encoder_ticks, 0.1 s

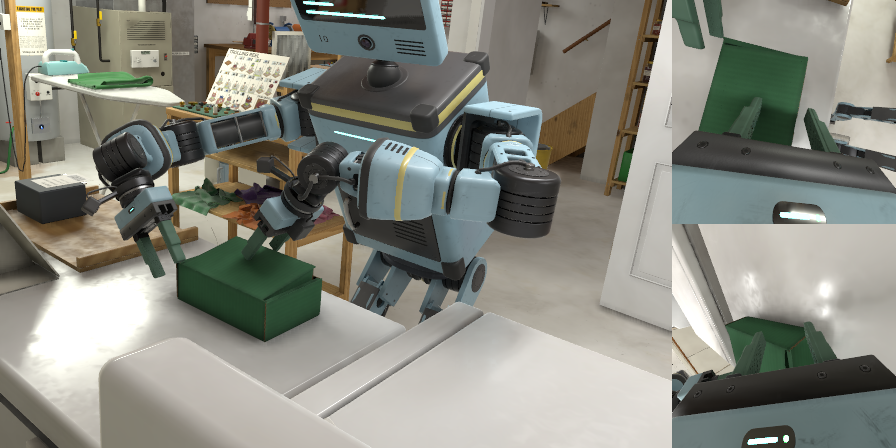R joints 105 24 -69 67 103 -73 31, 632 -51 76, 1 65 -76, 11 -75 -65, 55. L joints 118 39 -88 109 100 -57 -21, 494 39 98, 6 -58 -81, -100 -5 -4, 60. Torso joints 386. Base. Camera 1234 807 517, -73 -60 -33, -65 76 7
3241,2318,1265,2813,3226,1222,2403,55,3391,2490,1048,3283,3184,1396,1811,60,386,0,0,2048

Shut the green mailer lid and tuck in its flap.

3282,2369,1250,2858,3212,1174,2352,55,3376,2485,1049,3269,3212,1387,1796,60,386,0,0,2048
